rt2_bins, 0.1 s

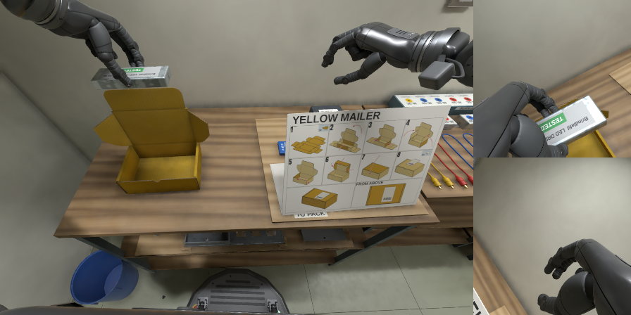R 505 -201 1181, 44 37 -82, 63 52 58, 30, tips 15 25 125, 24 69 125, 6 70 125, -10 40 66, -21 39 59. L 463 230 1193, -2 -26 -96, -100 -3 3, 43, tips 14 -16 124, 23 -73 125, 6 -73 125, -10 -42 56, -22 -42 51. Base. Head 2 50. Camera 81 2 1402, 62 2 -79, 3 -100 0

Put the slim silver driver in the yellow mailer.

0 128 128 128 128 128 128 175 128 128 128 128 128 128 128 128 128 128 128 128 128 128 128 128 128 128 128 128 128 181 128 128 128 128 128 128 128 128 128 128 128 128 128 128 128 128 128 133 128 128
